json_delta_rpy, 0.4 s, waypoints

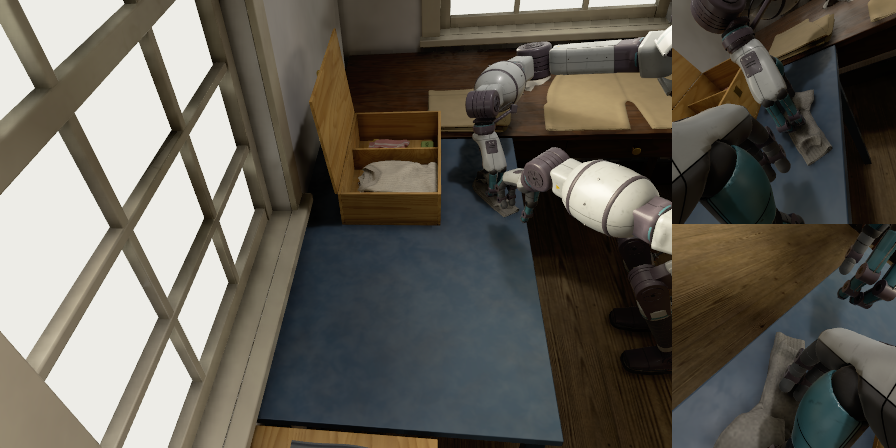R 659 -3 41, 4 -24 -97, -21 95 -24, 67, tips 21 14 153, 30 101 154, 5 101 154. L 606 215 109, 0 0 -100, -47 88 0, 50, tips 21 -23 153, 30 -94 154, 5 -93 154. Base. Camera 829 1408 1156, 18 -72 -67, -98 -14 -11

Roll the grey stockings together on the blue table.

{"right": {"position": {"x": -5.4, "y": 15.7, "z": -2.8}, "rotation": {"roll": 4.0, "pitch": 0.9, "yaw": 1.3}, "thumb": {"thumb_x": 0.1, "thumb_y": 0.2, "thumb_z": -0.2}, "index": {"index_x": -0.1, "index_y": -0.6, "index_z": 0.3}, "middle": {"middle_x": 0.0, "middle_y": 0.1, "middle_z": 0.0}}, "left": {"position": {"x": 0.0, "y": 0.0, "z": -0.2}, "thumb": {"thumb_x": -0.2, "thumb_y": 0.3, "thumb_z": 0.1}, "index": {"index_x": 0.0, "index_y": 0.1, "index_z": 0.0}}, "base": {"forward": 0.1, "left": 0.2, "turn_left": 0.0}}
